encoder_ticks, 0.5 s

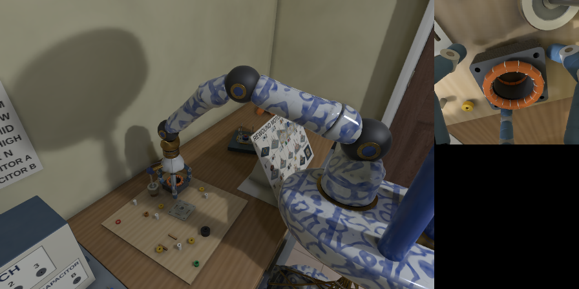R joints -17 65 -6 69 7 46 56, 624 141 36, 1 0 -100, 69 -73 0, 104, tips 0 -60 147, 52 30 147, -52 30 146. Torso joints 590. Base. Camera 64 634 681, 49 -69 -53, -82 -58 0
1850,2783,1981,2832,2131,2576,2691,104,0,-60,147,52,30,147,-52,30,146,590,0,0,2048

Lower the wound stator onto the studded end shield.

1850,2783,1981,2832,2131,2576,2691,90,0,-54,147,46,27,147,-45,25,146,590,0,0,2048
